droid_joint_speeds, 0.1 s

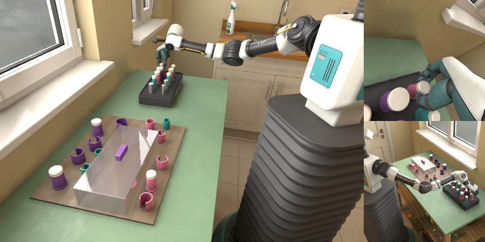R joints 29 56 56 20 -71 49, 407 -760 109, 0 1 -100, 30 -95 0, 23, tips 15 26 124, 24 63 126, 7 65 125, -10 43 56, -22 41 51. Torso joints 378. Base. Camera 673 548 616, -24 -80 -55, -96 26 5

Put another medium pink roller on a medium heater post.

[0.10, -0.04, -0.03, -0.12, -0.11, 0.08, 0.73, -0.002, -0.010, -0.001, 0.000, 0.032, 0.001, 0.000, 0.033, 0.001, 0.000, 0.000, 0.000, 0.000, 0.000, 0.000, 0.000, 0.000, 0.000, 0.00]
